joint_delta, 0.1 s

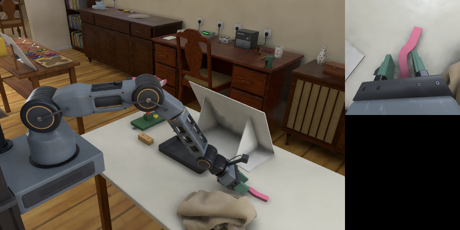R joints 37 77 71 -147 22 -22, 567 -429 803, 48 -62 -62, -79 -62 1, 43. Torso joints 585. Base. Camera -228 -827 1556, 63 62 -47, 70 -71 1

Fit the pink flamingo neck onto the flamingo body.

R500500500499500501460 B500500500
